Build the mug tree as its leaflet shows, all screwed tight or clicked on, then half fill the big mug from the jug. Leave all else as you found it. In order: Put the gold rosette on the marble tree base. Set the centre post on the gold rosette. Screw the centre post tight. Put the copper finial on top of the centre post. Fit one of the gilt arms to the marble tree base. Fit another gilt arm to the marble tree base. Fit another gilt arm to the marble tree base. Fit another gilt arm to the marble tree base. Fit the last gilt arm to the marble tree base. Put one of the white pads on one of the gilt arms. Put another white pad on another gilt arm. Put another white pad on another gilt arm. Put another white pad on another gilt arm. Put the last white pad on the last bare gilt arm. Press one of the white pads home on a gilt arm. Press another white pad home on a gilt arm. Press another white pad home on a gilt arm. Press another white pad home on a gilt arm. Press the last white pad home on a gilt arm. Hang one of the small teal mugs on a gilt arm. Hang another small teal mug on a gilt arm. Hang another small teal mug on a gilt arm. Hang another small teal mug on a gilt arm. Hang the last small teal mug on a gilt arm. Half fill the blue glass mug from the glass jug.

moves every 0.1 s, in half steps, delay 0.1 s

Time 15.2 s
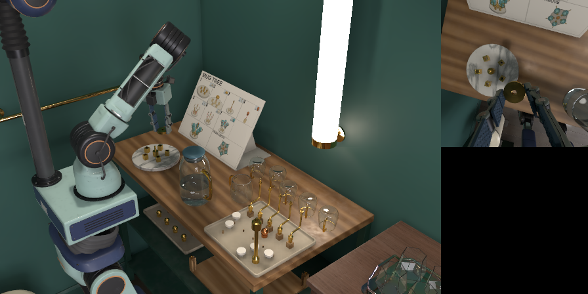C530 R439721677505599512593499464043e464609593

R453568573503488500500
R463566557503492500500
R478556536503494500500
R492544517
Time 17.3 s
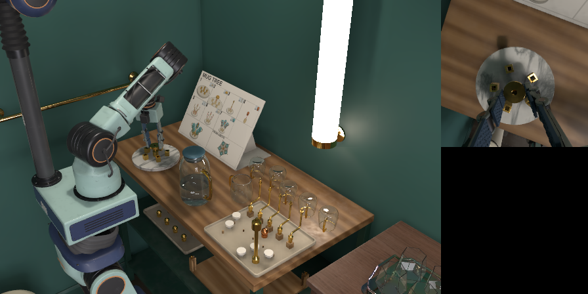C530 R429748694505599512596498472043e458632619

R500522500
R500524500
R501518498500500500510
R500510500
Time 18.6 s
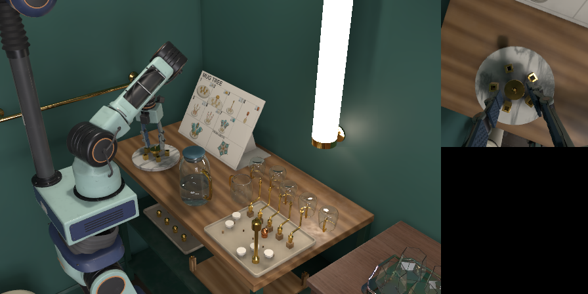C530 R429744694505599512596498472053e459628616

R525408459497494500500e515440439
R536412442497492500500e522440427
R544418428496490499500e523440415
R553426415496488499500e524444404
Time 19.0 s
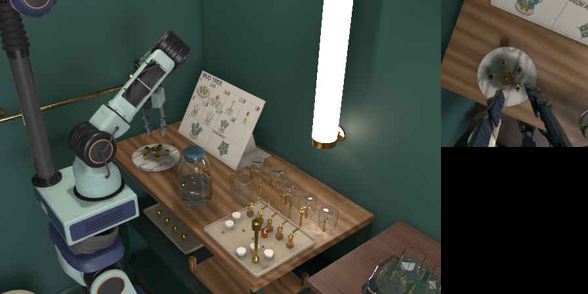C530 R434727686505599512597498476046e463618605

R559432407496486499500e523448392
R562440399496486499500e519454384
R563448395496484499500e513460382
R566454395494484501500e508468382
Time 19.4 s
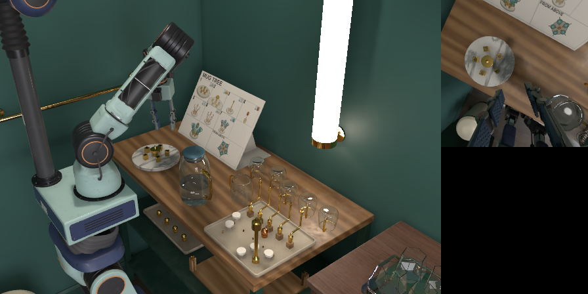C530 R448710663505599511599497487046e468604575

R568458391494484501500e505478379
R570462390494484501500e501488378
R568468389494484501500e498498379
R568474391496484499500e497508383
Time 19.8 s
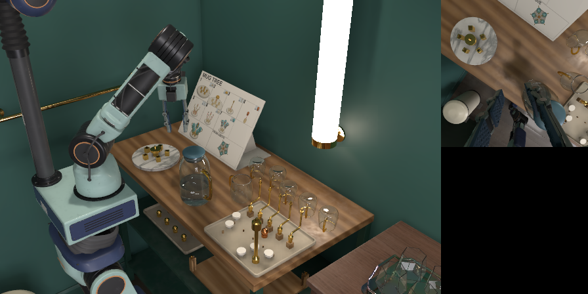C530 R463701640503600509600497499046e468601549

R571478388496484499500e494516384
R570484385494484501500e492524390
R570490385494482501500e488532392
R571496388496482502500e485536399
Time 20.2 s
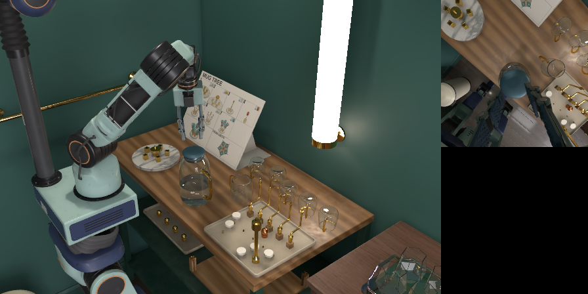C530 R476697619503600507599496510046e467604529

R572500387496484499500e482538407
R572506387496484499500
R572514387496484499500
R573520385496484499500
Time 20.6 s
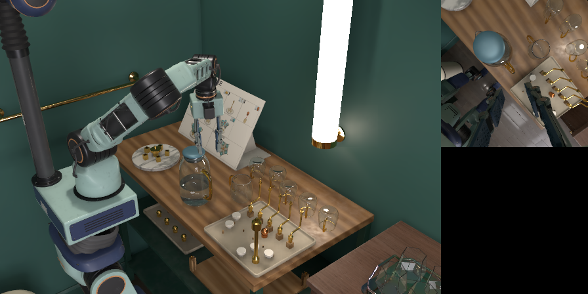C530 R491697594502600505597497523046e463612508

R571522388496484499500e481546438
R570526390497484500500e486550445
R570532390497484500500e487548453
R570536390496484499500e489544462
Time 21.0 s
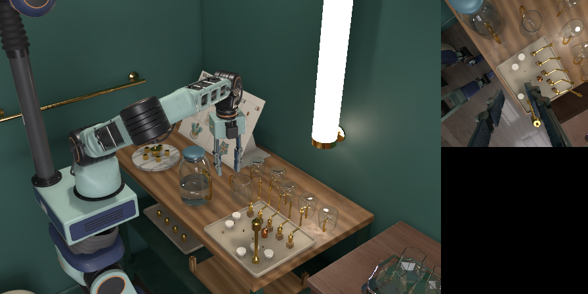C530 R508702567500600503593499536046e458625492

R566538395496484499500e494544468
R558542409496486499500e498538476
R550544423496490499500e502534481
R535542446497492498500
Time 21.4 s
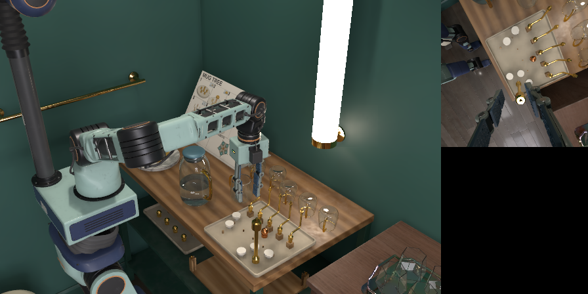C530 R522711545499600501589500546046e457634486

R521536468
R510528487498498499500
R504518495
R502510501
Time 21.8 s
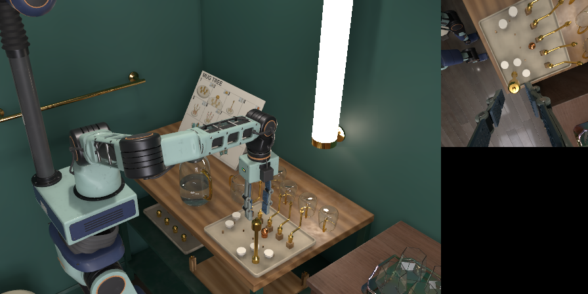C530 R526717539500600500587500549046e458637485

hold
hold
hold
R498508499
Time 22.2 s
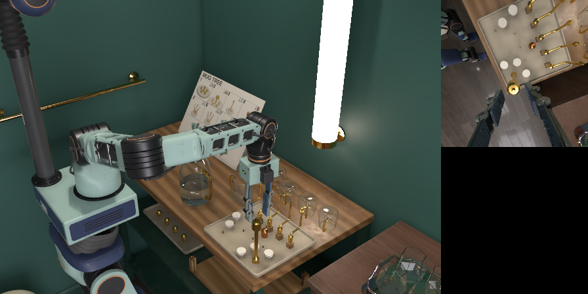C530 R526718539500600500587500549046e458637485

R498518499
R498530499
R498538499e503524492
R498536499
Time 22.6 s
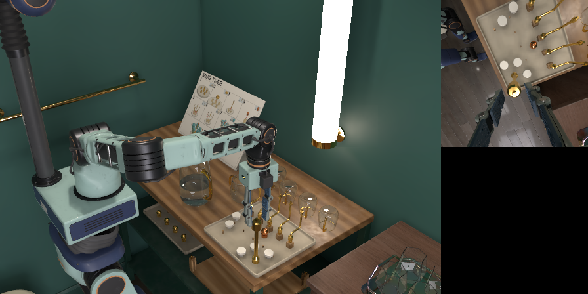C530 R525723539500600500587500549046e458638484

R500530497
R500520500
R502512501
R500506500
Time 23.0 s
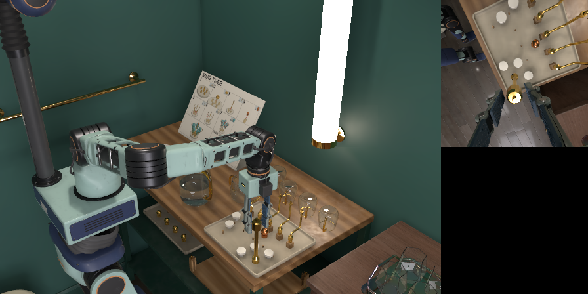C530 R525729539500600500587500549046e459642483

hold
hold
R500500500500500500474
hold
hold
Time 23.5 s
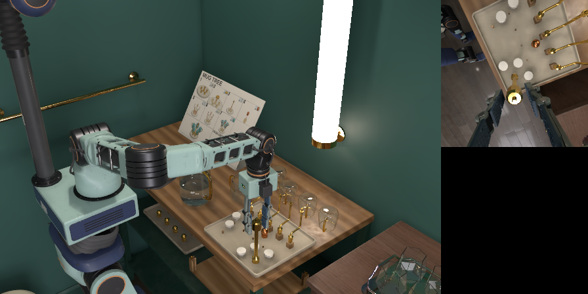C530 R525729539500600500587500549042e459642483

hold
hold
hold
hold
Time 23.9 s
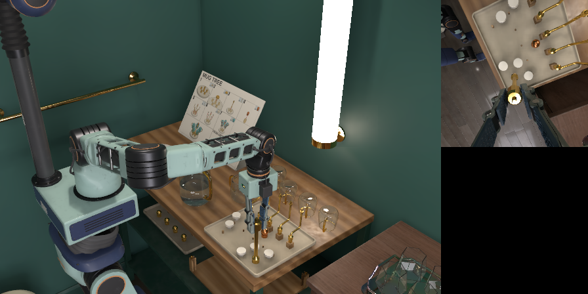C530 R525730539500600500587500549028e459643483

hold
hold
hold
R500486500
R499470502
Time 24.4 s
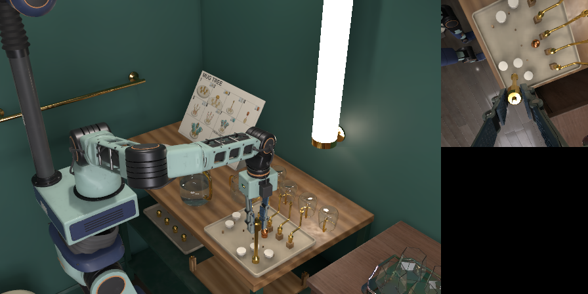C530 R525729539500600500587500549028e459642484

R488446509500498500500e487476500
R472428521500496500500e480464503
R449428539500492500500e476456505
R430440557500490500500e478458506
